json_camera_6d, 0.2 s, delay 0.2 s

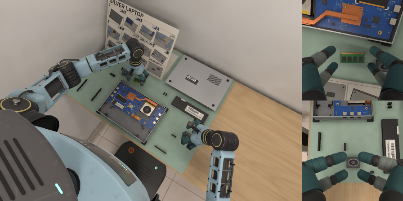R 162 144 791, -38 3 93, 55 -79 26, 16, tips 19 -16 109, 19 16 109, -19 16 109, -19 -16 109. L -79 -117 957, -3 51 86, -92 -36 18, 61, tips 19 39 131, 19 -39 131, -19 -38 131, -19 39 131. Base. Camera 916, -5 -33 -94
{"right": {"position": [0.162, 0.144, 0.791], "rotation": [-0.742, -0.610, -0.279, 0.555, -0.792, 0.256], "gripper": 0.016, "thumb": [0.019, -0.016, 0.109], "index": [0.019, 0.016, 0.109], "middle": [-0.019, 0.016, 0.109], "ring": [-0.019, -0.016, 0.109]}, "left": {"position": [-0.079, -0.117, 0.957], "rotation": [-0.399, 0.783, -0.477, -0.916, -0.360, 0.177], "gripper": 0.061, "thumb": [0.019, 0.039, 0.131], "index": [0.019, -0.039, 0.131], "middle": [-0.019, -0.038, 0.131], "ring": [-0.019, 0.039, 0.131]}, "base": [0.000, 0.000, 0.000]}

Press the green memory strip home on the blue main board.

{"right": {"position": [0.163, 0.144, 0.791], "rotation": [-0.742, -0.610, -0.280, 0.555, -0.792, 0.255], "gripper": 0.016, "thumb": [0.019, -0.016, 0.109], "index": [0.019, 0.016, 0.109], "middle": [-0.019, 0.016, 0.109], "ring": [-0.019, -0.016, 0.109]}, "left": {"position": [-0.078, -0.109, 0.979], "rotation": [-0.398, 0.784, -0.476, -0.917, -0.359, 0.176], "gripper": 0.062, "thumb": [0.019, 0.039, 0.131], "index": [0.019, -0.039, 0.131], "middle": [-0.019, -0.039, 0.131], "ring": [-0.019, 0.039, 0.131]}, "base": [0.000, 0.000, 0.000]}
